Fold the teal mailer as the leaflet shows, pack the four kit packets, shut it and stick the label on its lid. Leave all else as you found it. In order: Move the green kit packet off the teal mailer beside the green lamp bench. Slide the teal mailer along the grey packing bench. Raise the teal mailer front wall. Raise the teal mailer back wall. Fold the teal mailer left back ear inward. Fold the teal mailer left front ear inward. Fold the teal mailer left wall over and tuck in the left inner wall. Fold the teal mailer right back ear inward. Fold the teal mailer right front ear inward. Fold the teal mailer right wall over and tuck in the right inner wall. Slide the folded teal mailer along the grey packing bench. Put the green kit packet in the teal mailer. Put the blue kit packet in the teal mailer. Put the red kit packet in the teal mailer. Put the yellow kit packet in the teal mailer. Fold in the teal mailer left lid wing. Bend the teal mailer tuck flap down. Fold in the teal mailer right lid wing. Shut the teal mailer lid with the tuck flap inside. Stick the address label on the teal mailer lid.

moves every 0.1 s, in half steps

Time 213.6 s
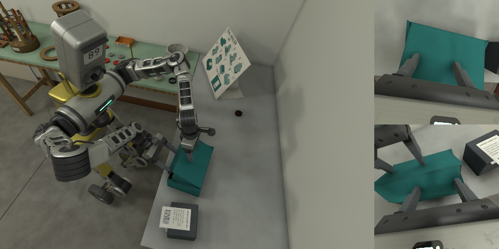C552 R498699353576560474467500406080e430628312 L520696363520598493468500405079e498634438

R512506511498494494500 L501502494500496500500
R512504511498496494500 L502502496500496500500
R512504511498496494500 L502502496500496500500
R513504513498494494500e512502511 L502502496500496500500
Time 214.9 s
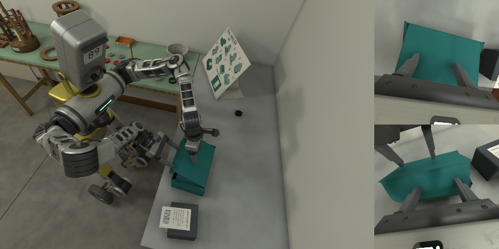C552 R501699358582553476472500404080e435629315 L525695361520598494473500404080e498635435

R495490503 L559528484
L542534488
L520524494
R506504498 L506510498
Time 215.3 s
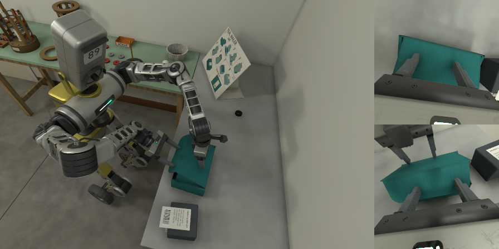C552 R501698358582553476472500404080e434628315 L532701359520598494472500404080e498641430

R512510497
R512512497 L500500500
R511510495
R511508495
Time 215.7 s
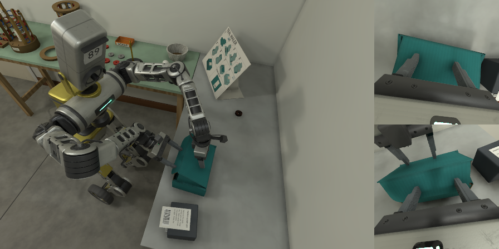C552 R503700357582553476472500404080e435630315 L533701359520598494472500404080e498641430

R511508495
R514506496
R514506496500502500500
L500502500
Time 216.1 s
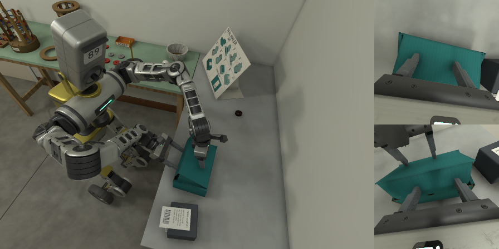C552 R505701357582553476472500404080e436632315 L533701359521598494473500404080e498641430

hold
hold
R505496497 L500500500
R505494497 L500498500
R510496496
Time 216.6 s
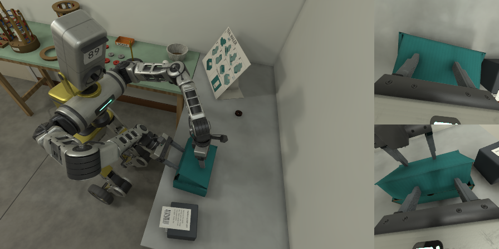C552 R506700357582553476472500404080e436631315 L533701359520598494473500404080e498641430

R512500497
R512502497e502496506
R511502495
hold
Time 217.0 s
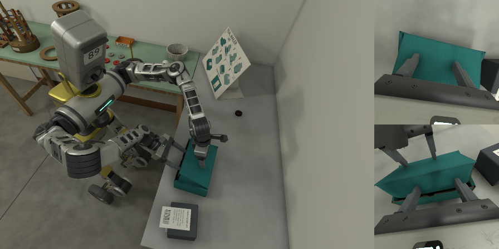C552 R507701356582553476472500404080e436631316 L533700359521598494473500404080e498641430

hold
hold
R502502499500500500500 L496504500
R500508500 L494508502
R498510501 L492510503
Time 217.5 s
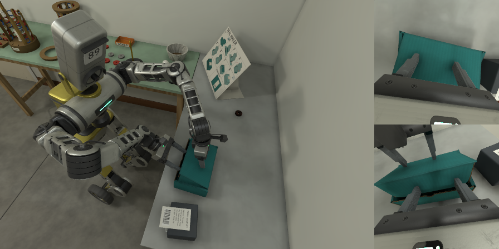C552 R507702356581553477473500404080e436632315 L533700359521598494473500404080e498641431

R496510500 L490512504
R496510500 L489512502
R493506497 L489512502
R474484486 L489512502
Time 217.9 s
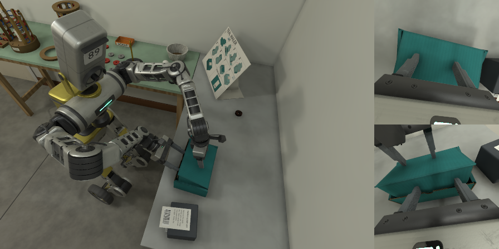C552 R506704356581553477473500404080e437633315 L531702359521598494473500404080e499641431

R451460472e451466467 L489512502
R438448466e433456462 L489514502
R441452466e432462463 L492520503
R464472480 L492522503
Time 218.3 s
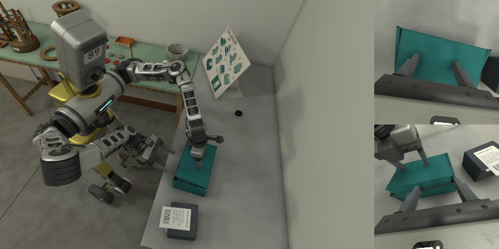C552 R494694349582553477472500404080e424625308 L530704360521598494473500404079e499641432

R489492493 L492522503
L497520502
L499520503
L499516503
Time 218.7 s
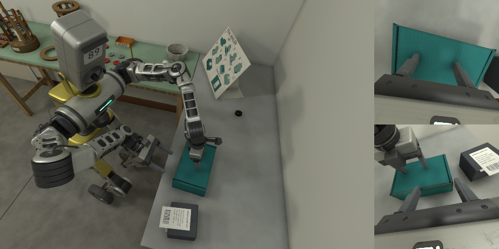C552 R492693349582553476472500404080e422625307 L529707360521598494473500404079e500642432

L501512502
L501510502
hold
hold
R496504472482480505476 L502472506500508500460
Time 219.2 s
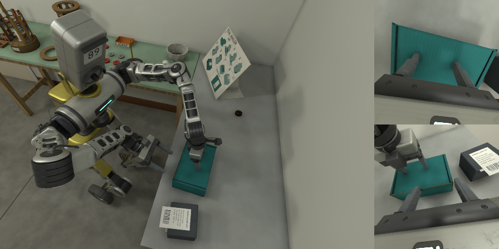C552 R492693348582553477474498403080e422625307 L529708360520598494472500404080e500642432

R491510444463460509500e429518441 L500438512500518500460
R487510435458452508500e410544422 L503438517499536498460
R485512436457452506500e404556426 L506466525498552497486
R486512438454454506500e401558437 L509480530495558496500
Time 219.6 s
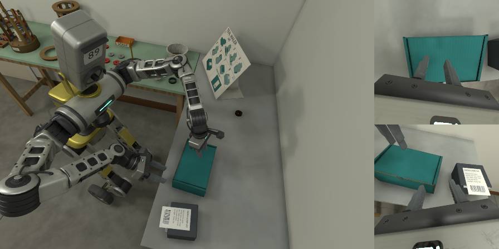C552 R489696334585552489510466407056e404632292 L530697365519597487444500417035e500638440

R484510437454454503500e398560451 L507482529497554495500
R481510436453454501500e397558464 L503488517498534497500
R481510436455454500500e403554478 L502498503499512498500
R482510438456456497500e415546490 L500502500
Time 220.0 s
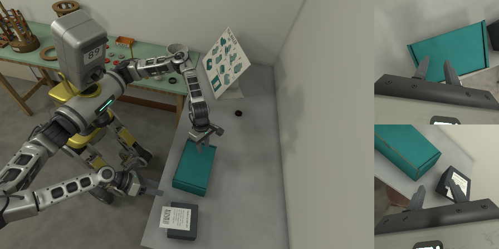C552 R485698320586551501538438432056e382645284 L530695368518596481428500431035e502639448

R484508441457458496500e432534498
R486506452464464495500e446518501
R488504463471470495500e464510504
R490506466473476495500e473514503
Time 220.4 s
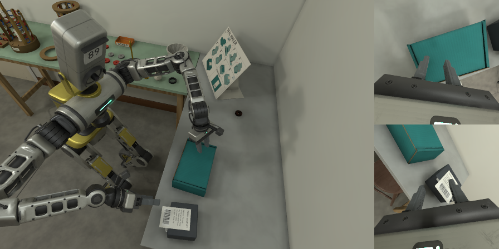C552 R482699310586550511550422461056e369650284 L530695368518597481428500431035e502638448

R491506468475478497500e475518502
R490506469476478496500e478520502
R491504470478478495500e481518503
R491504470477478493500e485522502
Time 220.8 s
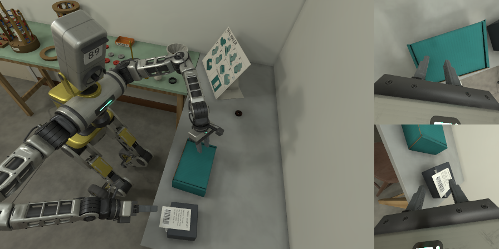C552 R480700303586549516551416483056e364654285 L530695368518597481428500431035e502639448

R491506470477478493500e482526502
R493504478483484496500e491520501
hold
hold
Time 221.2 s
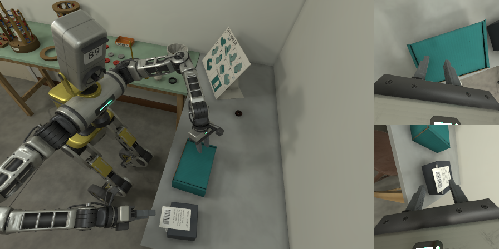C552 R479701299585549519550414496056e362658285 L530695368518597481428500431035e502638448

hold
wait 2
R498500501
hold
R498500501
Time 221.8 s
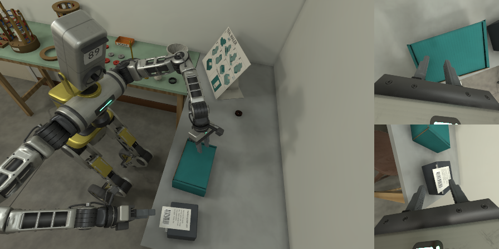C552 R479701299585549519550414496056e362658285 L530695368518597481428500431035e502639448

hold
hold
R525510498
R548520498e561482488
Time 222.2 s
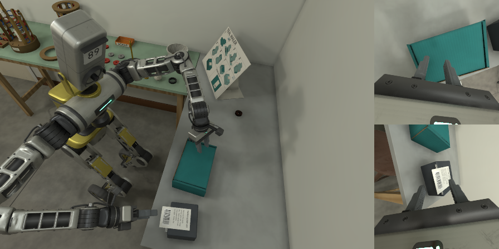C552 R483702299585548519550413496056e364657285 L530695368518597481428500431035e502639448

R551520498e559496489
R541512498e545500493
R534502497e533500496
R529500498e524504497
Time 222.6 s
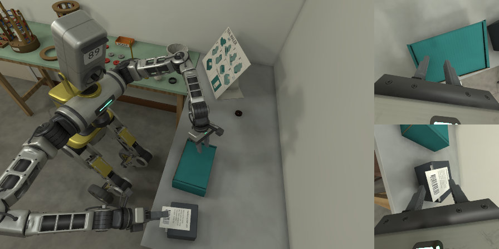C552 R492704299585549519550414496056e375656283 L530695368518597481428500431035e502639448

R518500498
hold
hold
hold
R500500500500500500460
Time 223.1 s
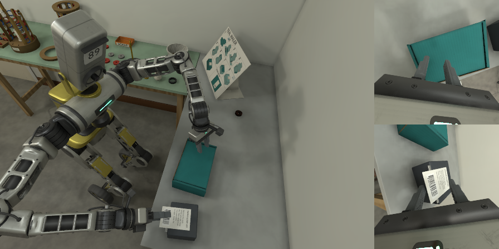C552 R493704299585549519550414496056e377657282 L530695368518597481428500431035e502638448

R500500500500500500460
R500500500500500500460
R508494497500502496480
hold
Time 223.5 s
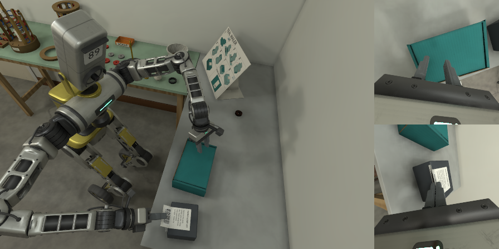C552 R493704298586548519550413496000e377657282 L530695368518597481428500431035e502639448

hold
hold
hold
hold
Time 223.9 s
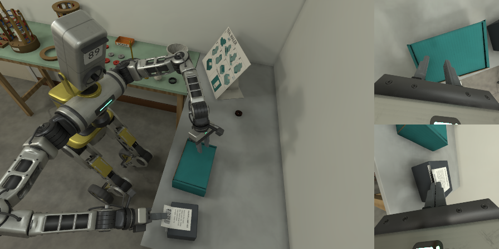C552 R493704299586548519549413496000e377656282 L530695368518597481428500431035e502639448

R498464501e491502501
R496424500
R492404505
R496404517
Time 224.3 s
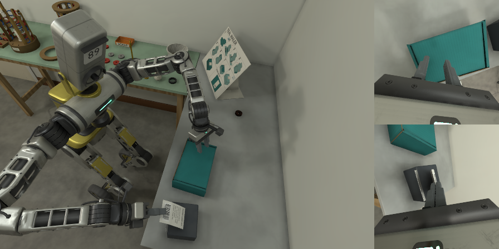C552 R492688299586548518549413496000e374655283 L530695368518597481428500431035e502638448

R514438545501504502500
R533478574501508502500e548472501
R544500593500510500500e569478501
R546502599500510500500
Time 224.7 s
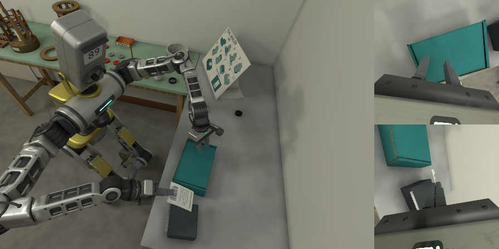C552 R499683316586549513550414493000e382650283 L530695368518597481428500431035e502639448

R546500599500510500500
R548498598502510499500
R548500598502510499500e604492526
R548504598500512500500e609490537
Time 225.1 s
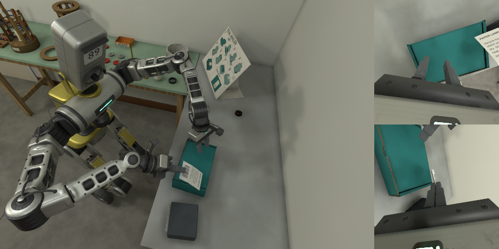C552 R510683338587549507549414489000e404647287 L530695368518597481428500431035e502638448

R548510598500512500500e611496548
R544516595502510499500e604504555
R528512563501506497500e566504541
R509506522e525504517
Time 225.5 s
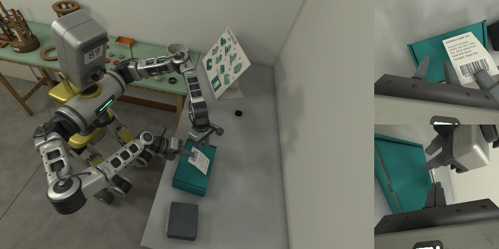C552 R518686354588548501548413486000e425647297 L530695368518597481428500431035e502639448

R500500500500500500500
hold
hold
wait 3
R501500497
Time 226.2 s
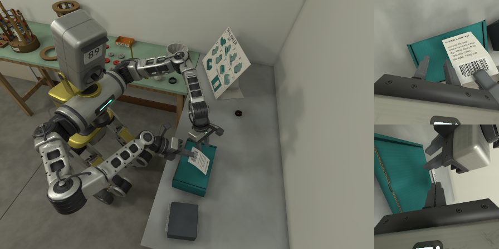C552 R518686354588548502548413486000e425647298 L530695368518597481428500431035e502638448

hold
hold
hold
R499532503
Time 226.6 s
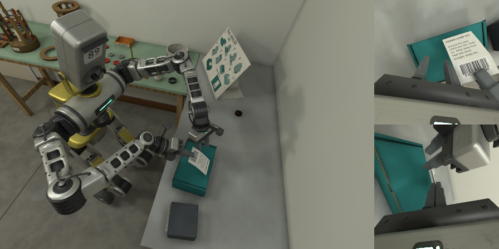C552 R518686354588548501548413486000e425647297 L530695368518597481428500431035e502638448

R497562502
R489564505 L502500499
R481552507
R477548508
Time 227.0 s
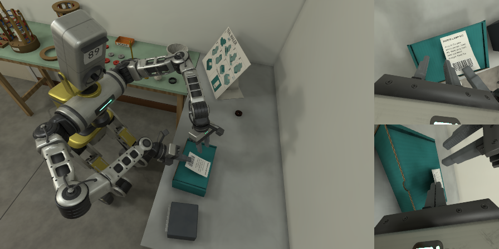C552 R515699355588548501548413486000e427656297 L531695368518597481428500431035e502638448

R479544504e498522497
R488526503 Le497496499
hold
hold
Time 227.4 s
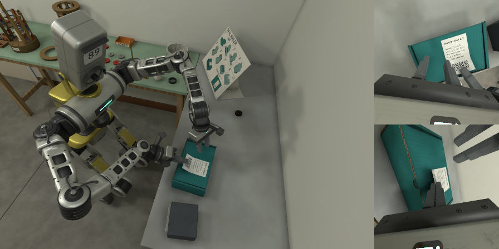C552 R513704356588548501548413486000e427659296 L531695368518596481428500431035e502638448

hold
L503512456
L506526416
L506538409
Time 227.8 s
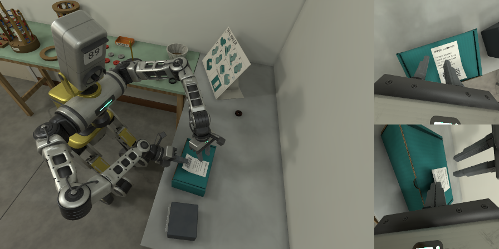C552 R513704356588548502548413486000e427659296 L531699356518597481428500431035e501641438

L506544427500502500500
L504548457
L500546486
L500526500
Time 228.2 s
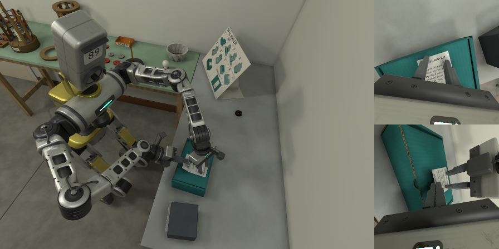C552 R513704356588548501548413486000e427659296 L532707349518597481427500431035e499647427

L501510502
hold
hold
R496494500500500500514
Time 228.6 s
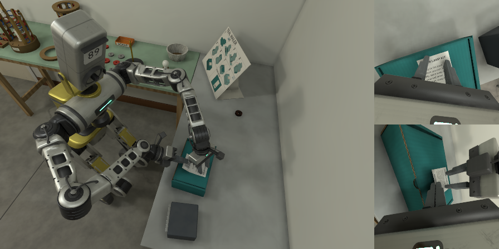C552 R513704356588548501548413486000e427659296 L532707349518597481427500431035e499647427

R489488502
R468486509
R451484512
R441474511499502503500
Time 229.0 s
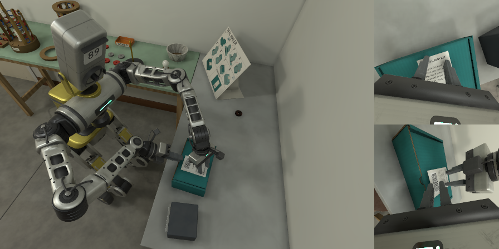C552 R504700358588548501548413486014e425658295 L532707349518597481427500431035e499647427

R438464504500502507500 L501508502
R443468477500500514500 L493496504
R447474451499500524500 L481486507
R449476438498502527500e419452473 L455484512500500500500
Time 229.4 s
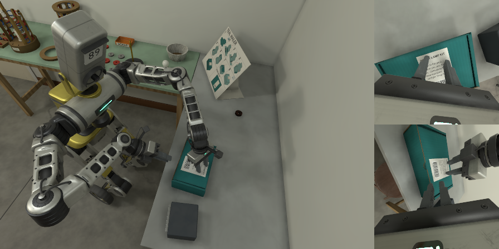C552 R492693351581559500559420486014e414650290 L529706350518597481427500431035e499646429

R449476438498502527500 L436496519
R447478439499502529500 L456514513
R447478439499502529500 L486524504
R449478438499502529500 L498518501
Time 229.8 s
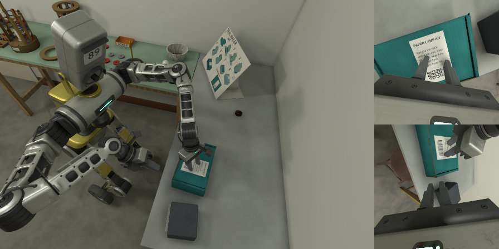C552 R480688338567575499574434486014e396644286 L521708352518596481428500431035e500644433

R449476438499502529500 L498506501
R448478436498502530500e446496497 L496496500
R449480442498500527500e454498498 L488484503
R469486465499500517500 L477484508
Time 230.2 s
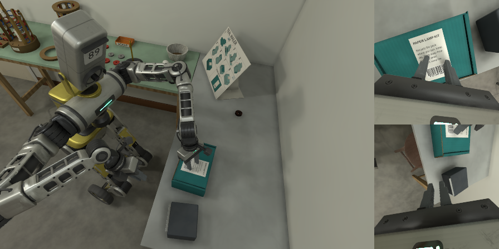C552 R469683325551586498585450486014e383644285 L519705352518597481427500431035e500642433

L470496509
R500502500 L480514506
L494522502
L500518500
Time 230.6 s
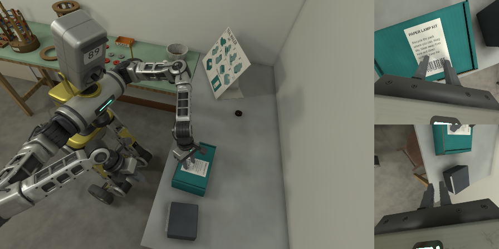C552 R468683325549587498586451486014e382644285 L515708354518597481428500431035e500642435

hold
hold
hold
R502500499500500500540 L498466515497500499540
R502500499500500500540 L496426535496500498540
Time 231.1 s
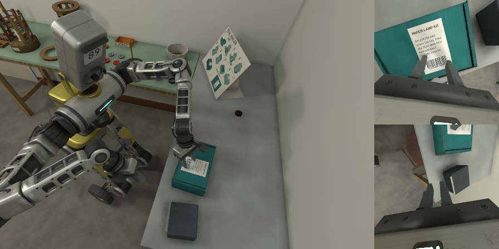C552 R468683324549587498586451486032e382644285 L515703356519596480428500431059e500640436

R498498501500500500540 L493426568492500495536
R500500500500500500533 L488454597489500493500e498462617
L488466612487500491500
L486466613489502490500
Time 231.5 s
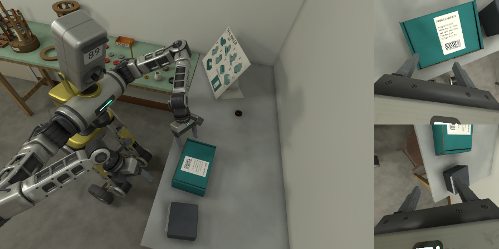C552 R468683325549587498586451486080e382644285 L513692377525593472427499431080e500632460

L485468611490502492500
L486468613489500493500
L488468612487500491500
L488470605490500492500
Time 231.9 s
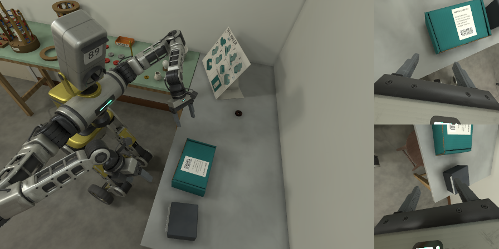C552 R468683325549587498586451486080e382644285 L510684401530588463427497432080e492636490

L493482564495500496500
R500500500 L497494521499500498500
L501502502
hold
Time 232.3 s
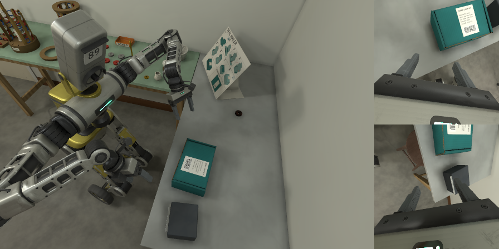C552 R468683324549587498586451486080e383644285 L509683407532587462427497432080e488641500

hold
hold
hold
hold
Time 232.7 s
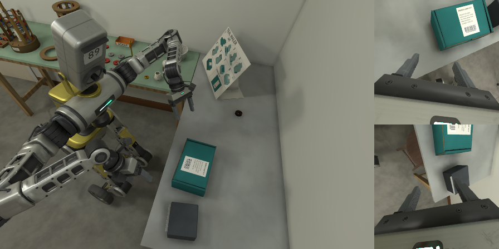C552 R468683325549587498586451486080e383644285 L509683407532587462427497432080e488641500

hold
hold
hold
hold
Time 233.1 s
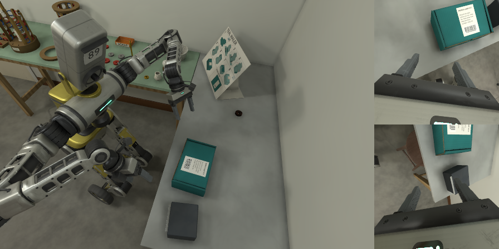C552 R468683325549587498586451486080e383644285 L509683407532587462427497432080e488641500

done
